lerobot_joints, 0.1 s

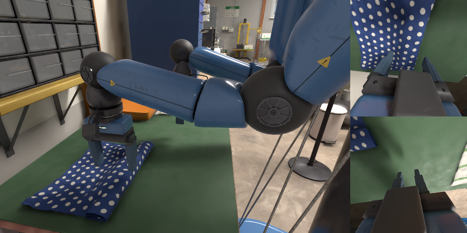R joints -3 -7 117 0 -110 12, 384 -201 840, 0 0 -100, -16 -99 0, 32. L joints -21 22 78 0 -100 -79, 539 44 829, 0 0 -100, -99 16 0, 80. Torso joints 691. Base. Camera 367 434 1129, 6 -91 -41, -100 -6 -1
{"right_j1.pos": -2.8, "right_j2.pos": -7.1, "right_j3.pos": 116.9, "right_j4.pos": 0.1, "right_j5.pos": -109.6, "right_j6.pos": 12.2, "right_grip.pos": 34, "left_j1.pos": -20.5, "left_j2.pos": 22.2, "left_j3.pos": 78.0, "left_j4.pos": -0.1, "left_j5.pos": -100.4, "left_j6.pos": -78.9, "left_grip.pos": 85, "t1.pos": 691.1, "forward.pos": 0.0, "left.pos": 0.0, "turn_left.pos": 0.0}

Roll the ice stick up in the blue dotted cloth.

{"right_j1.pos": -2.8, "right_j2.pos": -7.0, "right_j3.pos": 116.8, "right_j4.pos": 0.1, "right_j5.pos": -109.6, "right_j6.pos": 12.2, "right_grip.pos": 34, "left_j1.pos": -21.3, "left_j2.pos": 22.2, "left_j3.pos": 77.5, "left_j4.pos": -0.1, "left_j5.pos": -99.9, "left_j6.pos": -77.9, "left_grip.pos": 85, "t1.pos": 691.1, "forward.pos": -0.1, "left.pos": -0.1, "turn_left.pos": 0.0}
